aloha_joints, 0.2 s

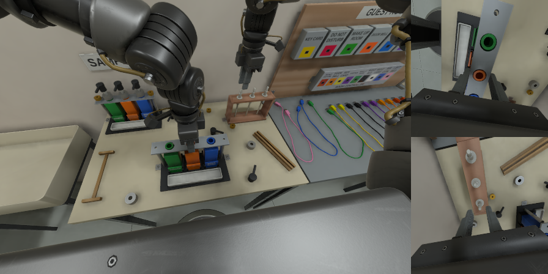R joints 126 20 -127 85 -70 36 57, 583 -231 1000, 0 0 -100, -100 -6 0, 29. L joints 125 -1 -105 119 -59 23 122, 371 0 947, 0 0 -100, 100 0 0, 43. Torso joints 629. Base. Camera 122 -11 1315, 58 -9 -81, -15 -99 0
[2.185, -0.014, -1.839, 2.080, -1.026, 0.403, 2.125, 0.39, 2.207, 0.345, -2.209, 1.487, -1.230, 0.623, 0.998, 0.27, 0.629, 0.000, 0.000, 0.000]

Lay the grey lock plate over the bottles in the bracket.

[2.173, -0.017, -1.845, 2.085, -1.025, 0.385, 2.129, 0.35, 2.207, 0.345, -2.209, 1.488, -1.230, 0.623, 0.998, 0.27, 0.629, 0.000, 0.000, 0.000]
